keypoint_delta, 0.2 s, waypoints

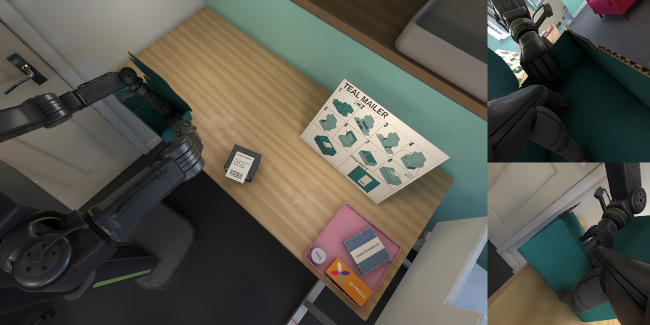R -283 917 497, 4 96 28, -75 -15 64, 6, tips 13 32 103, 18 49 104, 4 50 104, -11 50 102, -23 52 92. L -377 925 587, 11 99 6, -82 5 57, 81, tips 12 13 101, 18 -86 105, 3 -85 105, -11 -86 102, -24 -85 88. Base. Camera 1736, 1 94 34, 100 -1 0

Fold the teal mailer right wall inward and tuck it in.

R495503498507494513516496506t500505499i500498500m500499499r501498499l500499500 L500509500496498500496502500t501498501i500499499m501504502r500500500l500499500 B500500500
